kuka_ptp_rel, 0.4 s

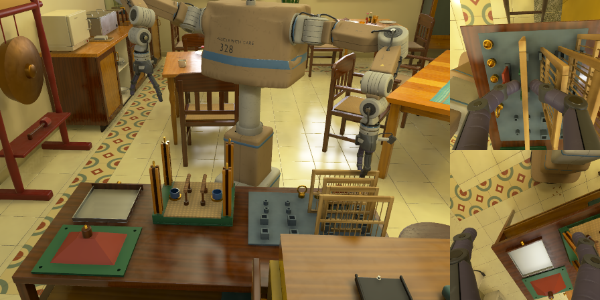R joints 126 41 -128 119 -66 17 73, 345 -302 329, 0 -1 -100, 0 100 -1, 126, tips 0 -74 146, 0 74 147. L joints 99 79 -124 90 -65 1 -53, 285 562 185, 0 0 -100, 90 44 0, 12, tips 0 14 146, 0 -14 147. Torso joints 735. Base. Camera 1468 713 854, -77 -44 -47, -49 87 -1

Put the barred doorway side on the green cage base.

L: GRIP(0.0)
L: SET_thumb({thumb_x 0.0, thumb_y -12.3, thumb_z -4.7})
L: SET_index({index_x 0.0, index_y 17.7, index_z -8.5})
